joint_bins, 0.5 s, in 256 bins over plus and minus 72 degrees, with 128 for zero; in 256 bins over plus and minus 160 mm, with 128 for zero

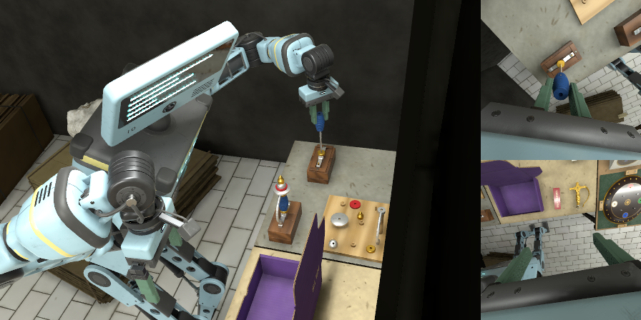R joints 45 128 16 105 137 -110 23, 288 -422 489, 0 0 -100, 0 -100 0, 110. L joints 112 68 -72 110 93 -104 -12, 455 370 224, 0 1 -100, -81 -59 0, 29. Torso joints 409. Base. Camera 634 -895 1187, -26 71 -65, 96 23 -13

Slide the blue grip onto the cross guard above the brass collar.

128 128 128 128 128 128 128 255 114 130 124 131 118 143 127 46 128 128 128 128
